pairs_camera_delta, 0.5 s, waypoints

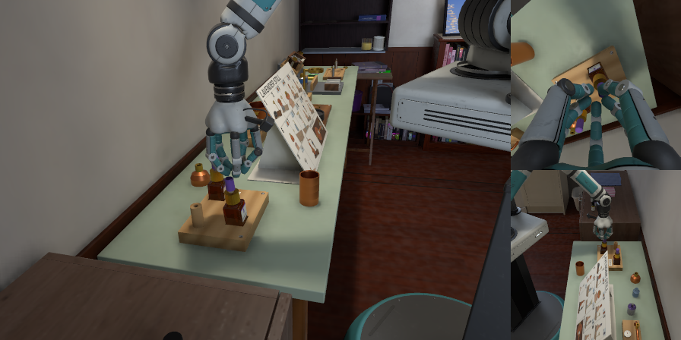R -45 -5 780, 4 90 44, -99 -2 13, 19, tips 0 -19 146, 18 -6 146, 10 14 146, -9 13 146, -15 -4 146. Base. Camera 1258, -5 -90 -44

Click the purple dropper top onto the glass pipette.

position x=+27 y=-49 z=-21 rotation rx=-2.6 ry=-10.2 rz=+21.2 grip=+37 thumb thumb_x=+0 thumb_y=-18 thumb_z=+1 index index_x=+17 index_y=-5 index_z=+1 middle middle_x=+11 middle_y=+15 middle_z=+0 ring ring_x=-13 ring_y=+16 ring_z=+1 little little_x=-20 little_y=-7 little_z=+1 | base forward=+0 left=+0 turn_left=+0.0
